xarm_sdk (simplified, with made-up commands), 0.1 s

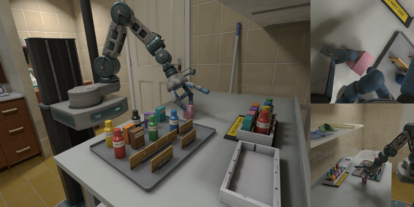R 463 282 65, 52 -6 -85, -13 -99 0, 33, tips 0 -26 158, 125 0 136, 0 26 158, 24 0 99. Base. Camera 808 -384 315, -60 74 -30, 79 61 -6
arm.set_servo_cartesian([463.0, 282.2, 64.5, -179.7, -31.5, -7.4])
arm.set_gripper_position(177)
arm.move_thumb(0.0, -26.5, 157.6)
arm.move_index(125.1, 0.0, 136.5)
arm.move_middle(0.0, 26.0, 157.8)
arm.move_ring(23.6, 0.0, 98.7)
base.move(0.0, 0.0, 0.0)

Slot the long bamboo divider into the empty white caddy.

arm.set_servo_cartesian([464.9, 274.3, 107.3, -181.1, -30.6, -4.9])
arm.set_gripper_position(178)
arm.move_thumb(0.0, -26.4, 157.6)
arm.move_index(125.8, 0.0, 135.7)
arm.move_middle(0.0, 25.5, 157.8)
arm.move_ring(23.5, 0.0, 98.7)
base.move(0.2, 0.0, 0.0)
